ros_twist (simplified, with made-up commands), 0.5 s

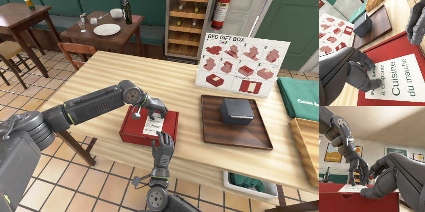R 402 10 892, 92 24 -31, 39 -48 79, 33, tips 13 12 105, 18 59 106, 3 58 105, -11 59 102, -23 61 91. L 511 9 876, 1 -1 -100, -27 96 -1, 28, tips 13 -21 104, 17 -61 105, 3 -63 105, -11 -64 102, -23 -66 92. Base. Head 0 50. Camera 127 0 1418, 64 0 -77, 0 -100 0

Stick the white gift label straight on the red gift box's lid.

right_twist: {linear: {x: -0.053, y: 0.000, z: -0.025}, angular: {x: -0.83, y: 0.28, z: 0.35}}
right_gripper: {position: 0.026}
right_thumb: {thumb_x: 0.002, thumb_y: 0.011, thumb_z: -0.002}
right_index: {index_x: 0.000, index_y: 0.000, index_z: 0.000}
right_middle: {middle_x: 0.000, middle_y: 0.000, middle_z: 0.000}
right_ring: {ring_x: 0.000, ring_y: 0.000, ring_z: 0.000}
right_little: {little_x: 0.000, little_y: 0.000, little_z: 0.000}
left_twist: {linear: {x: 0.000, y: -0.001, z: 0.000}, angular: {x: 0.00, y: 0.00, z: 0.00}}
left_gripper: {position: 0.036}
left_thumb: {thumb_x: -0.002, thumb_y: 0.023, thumb_z: 0.005}
left_index: {index_x: 0.002, index_y: -0.016, index_z: 0.002}
left_middle: {middle_x: 0.000, middle_y: -0.003, middle_z: 0.001}
left_ring: {ring_x: 0.000, ring_y: 0.000, ring_z: 0.000}
left_little: {little_x: 0.000, little_y: 0.000, little_z: 0.000}
cmd_vel: {linear: {x: 0.000, y: 0.000}, angular: {z: 0.000}}
head: {pan: 0.00, tilt: 0.00}
